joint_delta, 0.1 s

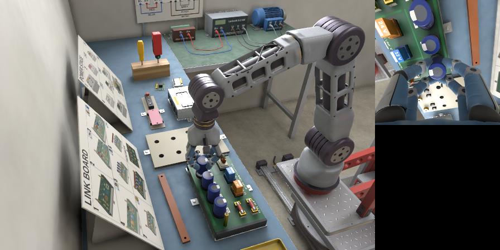R joints -1 12 98 0 70 14, 813 9 81, 0 0 -100, 98 -22 0, 17, tips 20 -16 145, 18 17 145, -18 5 142, -18 -6 142. Torso joints 148. Base. Camera 1037 591 715, -23 -75 -62, -96 29 0

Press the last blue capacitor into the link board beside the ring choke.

R500500500500500499485t499521490i501469484m500480488r500520488
